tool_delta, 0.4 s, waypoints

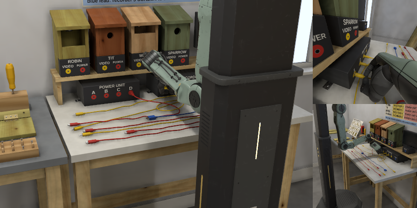R 62 604 1685, -17 88 45, 93 0 36, 0, tips 21 47 127, 25 66 130, 8 53 80, -14 50 71. Base. Camera 630, 1 36 93, 100 -1 0

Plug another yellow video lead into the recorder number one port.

R514498506500500500500t504516491i504481488m500501496r500501497 B500500500
